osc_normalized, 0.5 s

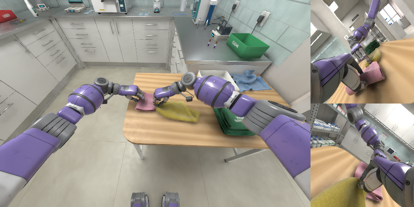R 528 -12 835, 1 26 -97, 0 97 26, 0, tips 16 39 123, 17 56 125, 7 45 63, -10 43 56. L 565 86 834, 9 -53 -85, 3 85 -53, 9, tips 15 -30 124, 15 -64 125, 7 -44 73, -10 -39 64. Base. Head 0 52. Camera 161 0 1310, 62 0 -78, 0 -100 0

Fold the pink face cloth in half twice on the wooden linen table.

[0.000, 0.000, 0.000, 0.000, 0.000, 0.000, 1.00, 0.000, 0.000, 0.000, 0.000, 0.000, 0.000, 0.000, 0.000, 0.000, 0.000, 0.000, 0.000, -0.001, 0.027, 0.027, 0.000, 0.000, 0.000, 0.59, 0.002, 0.013, 0.000, 0.003, -0.018, 0.000, 0.000, 0.000, 0.000, 0.000, 0.000, 0.000, 0.000, 0.000, 0.000, 0.000, 0.000]
